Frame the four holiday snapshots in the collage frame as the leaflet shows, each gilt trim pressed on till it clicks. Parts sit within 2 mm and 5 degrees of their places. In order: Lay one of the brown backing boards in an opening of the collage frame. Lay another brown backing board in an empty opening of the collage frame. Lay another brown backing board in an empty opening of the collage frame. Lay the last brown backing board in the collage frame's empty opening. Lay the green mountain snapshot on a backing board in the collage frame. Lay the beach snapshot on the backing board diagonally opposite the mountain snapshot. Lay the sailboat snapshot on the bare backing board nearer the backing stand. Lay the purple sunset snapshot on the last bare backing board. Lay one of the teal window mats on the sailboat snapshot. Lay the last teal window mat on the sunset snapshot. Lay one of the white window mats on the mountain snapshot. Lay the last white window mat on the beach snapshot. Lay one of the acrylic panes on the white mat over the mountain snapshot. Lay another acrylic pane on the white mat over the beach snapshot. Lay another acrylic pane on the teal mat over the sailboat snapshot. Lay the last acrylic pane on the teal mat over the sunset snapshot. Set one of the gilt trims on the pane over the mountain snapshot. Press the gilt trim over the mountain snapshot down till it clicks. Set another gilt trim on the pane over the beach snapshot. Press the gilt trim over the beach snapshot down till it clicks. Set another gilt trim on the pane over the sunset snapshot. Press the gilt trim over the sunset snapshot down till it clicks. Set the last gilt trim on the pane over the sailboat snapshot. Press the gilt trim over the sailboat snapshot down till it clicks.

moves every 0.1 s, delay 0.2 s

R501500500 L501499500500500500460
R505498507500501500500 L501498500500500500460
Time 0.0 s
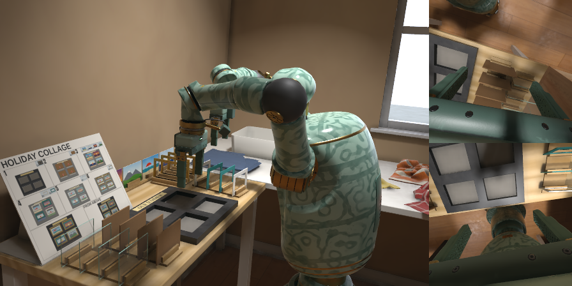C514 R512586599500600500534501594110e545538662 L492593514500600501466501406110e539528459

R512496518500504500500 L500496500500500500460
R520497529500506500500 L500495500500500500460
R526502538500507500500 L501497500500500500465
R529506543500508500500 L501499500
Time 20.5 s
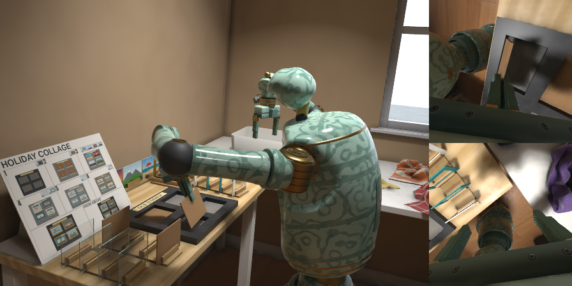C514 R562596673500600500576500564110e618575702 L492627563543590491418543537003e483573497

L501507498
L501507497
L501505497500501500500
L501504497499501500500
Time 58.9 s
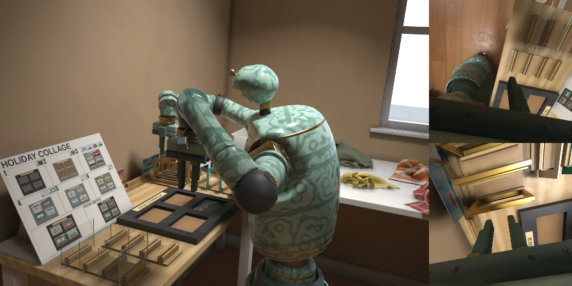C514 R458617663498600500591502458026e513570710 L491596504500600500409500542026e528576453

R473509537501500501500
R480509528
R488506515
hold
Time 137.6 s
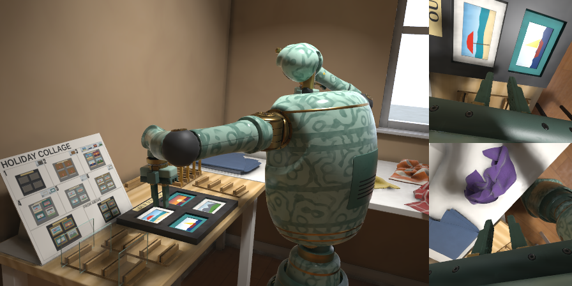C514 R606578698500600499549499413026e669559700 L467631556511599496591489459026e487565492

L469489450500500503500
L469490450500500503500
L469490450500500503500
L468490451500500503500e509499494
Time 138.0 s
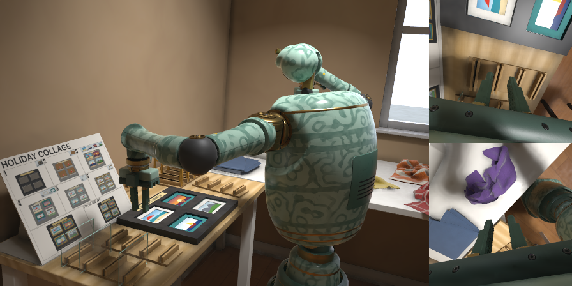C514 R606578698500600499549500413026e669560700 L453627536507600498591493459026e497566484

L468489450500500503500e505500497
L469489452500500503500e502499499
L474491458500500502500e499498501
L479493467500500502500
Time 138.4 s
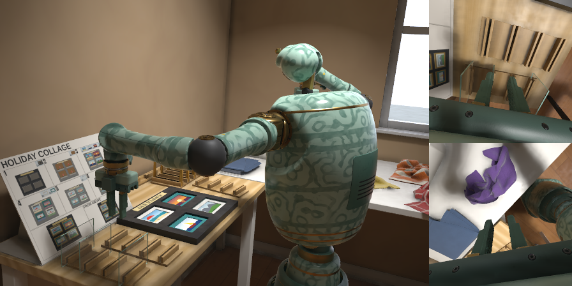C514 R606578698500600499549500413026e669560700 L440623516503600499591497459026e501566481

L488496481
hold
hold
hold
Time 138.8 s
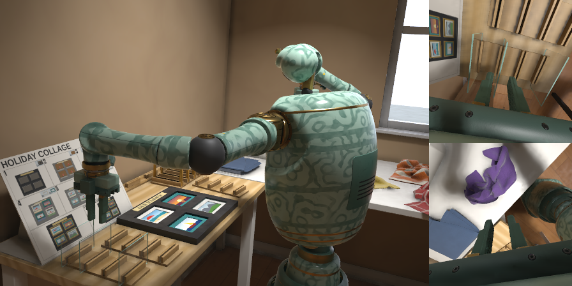C514 R606578698500600499549499413026e669560701 L432620503501600501591500459026e501565481

hold
hold
L499499500
hold
L499500500
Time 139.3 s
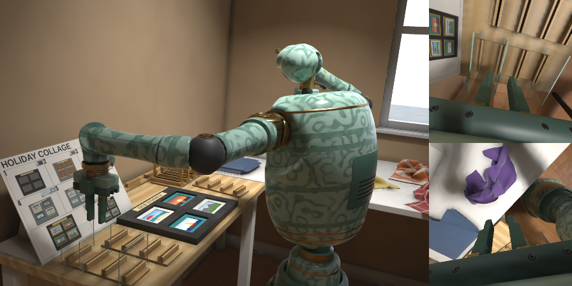C514 R606578698500600499549500413026e669560701 L432620503500600500591500459026e501565481

L500500500
hold
L501501500
L501508500
L500516499
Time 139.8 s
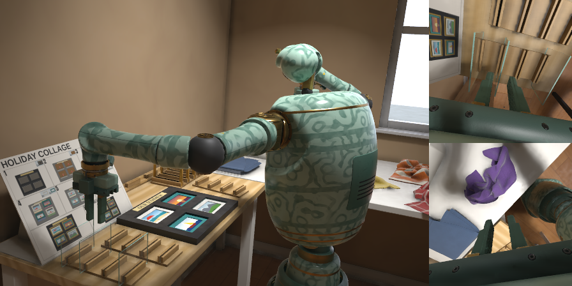C514 R606578698500600499549500413026e669560701 L431620503500600500591500459026e500565482

L500520499501499500500
L501520499
L501519499501500501500
L501517499
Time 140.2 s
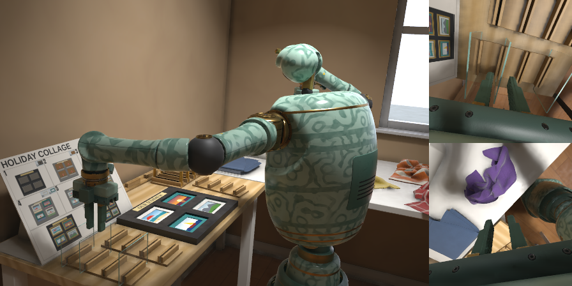C514 R606578698500600499549499413026e669560701 L431627502501600500592500460026e500566482

L501510499
hold
hold
L500499500500500500474
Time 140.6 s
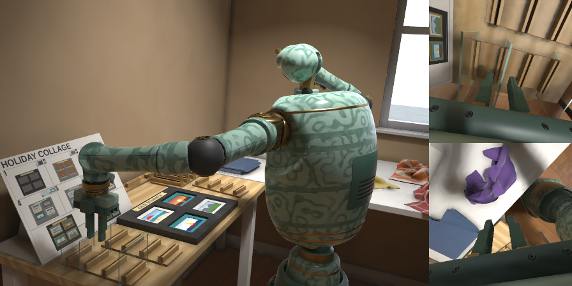C514 R606578698500600499549499413026e669560701 L432633502500600501591501459026e500566482

hold
hold
hold
L500498500
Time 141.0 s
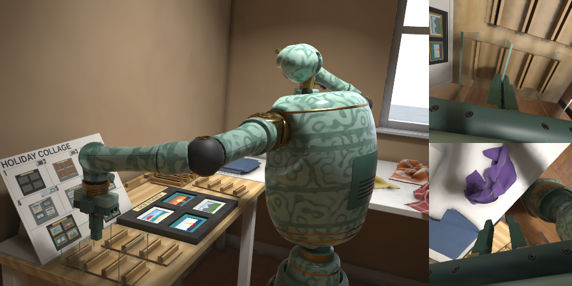C514 R606578698500600499549499413026e669560701 L431632502500600501591501459002e500566482

L500486500e501502499
L501474502
L506473513499500498500
L512481527497500495500
L517491540496500494500
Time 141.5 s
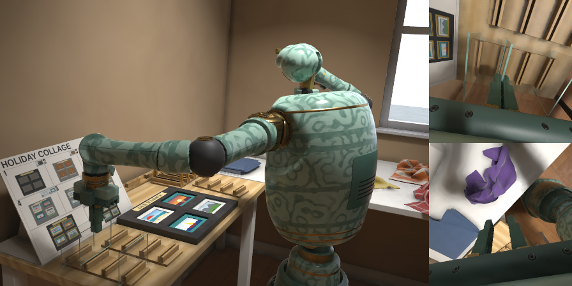C514 R606578698500600499549500413026e669560700 L432626503500600501591501459002e501566481

L519499547496500493500
L521503550496500493500
L521504551496501492500
L521504550496501492500
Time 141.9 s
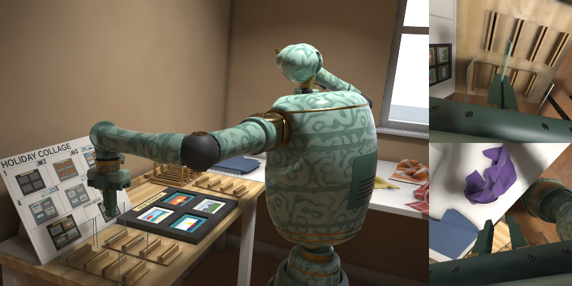C514 R606578698500600499549500413026e669560701 L439623520508600495591490460002e497564484

L521504550496500492500
L521504550496500493500
L521504550496501493500
L521503549496501493500
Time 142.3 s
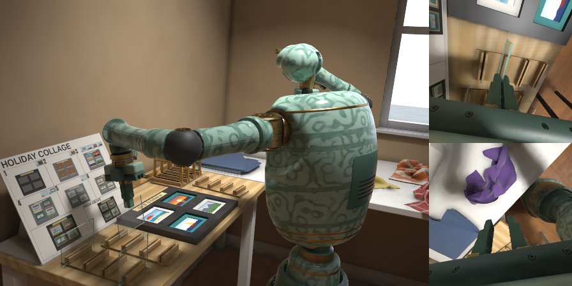C514 R606578698500600499549500413026e669560700 L448624540519597488589477460002e487564492

L521503549495500492500e474502537
L521503550495500492500e475500541
L520503549496500493500
L518503541497500495500
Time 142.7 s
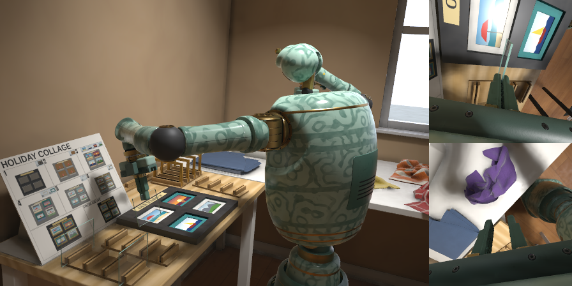C514 R606578698500600499549500413026e669560700 L457626561530593480585465462002e476566506

L514502531498500496500
L508500517499500497500
hold
hold
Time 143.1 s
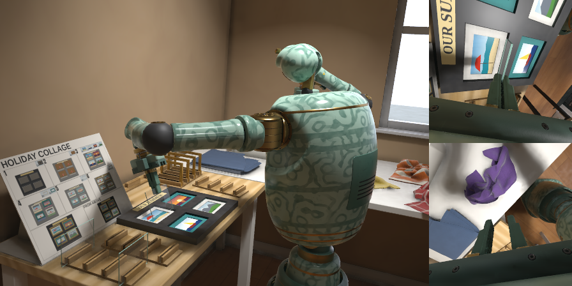C514 R606578698500600499549500413026e669560701 L463627577536590476582457463002e468567522

L500500499
hold
hold
L501502500500501501500
L501505500
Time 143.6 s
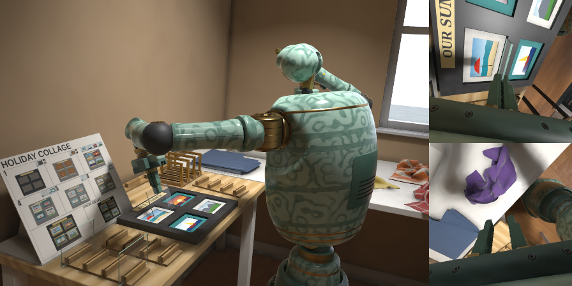C514 R606578698500600499549499413026e669560700 L464627577537590476582456463002e468567523

L502507501499501501500
L502507502
L503505502500500500500
L503503500502499499500
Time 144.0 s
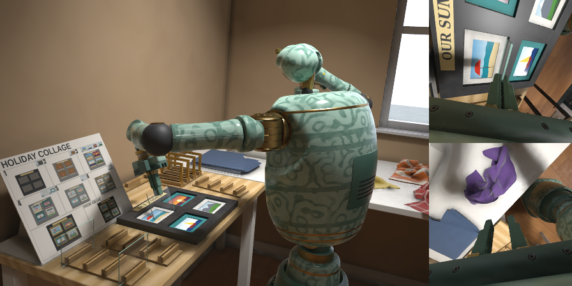C514 R606578698500600499549499413026e669560700 L464629578536590475582457463002e468568524

L503503496505498498500
L502503494507496497524
L501502496505497498500
L501500498
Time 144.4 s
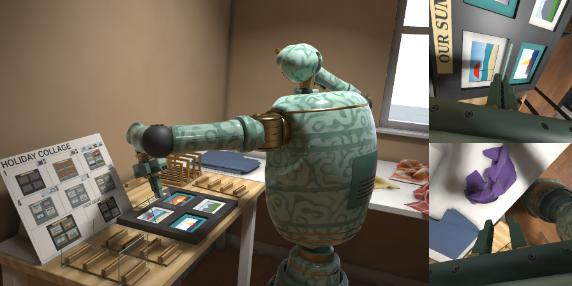C514 R606578698500600499549499413026e669560700 L465631577538590479582457462002e468569522

hold
L499500500
L494503501502500503500
L489506503503500505500
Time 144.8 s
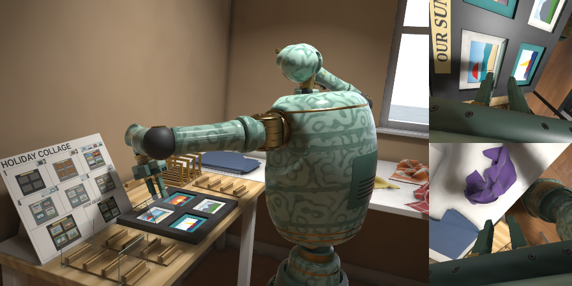C514 R606578698500600499549499413026e669560700 L465632576539590482582457463026e469570519

L485508505503500505500
L483511507502500505500
L486514506502500505500
L490517504502500506500
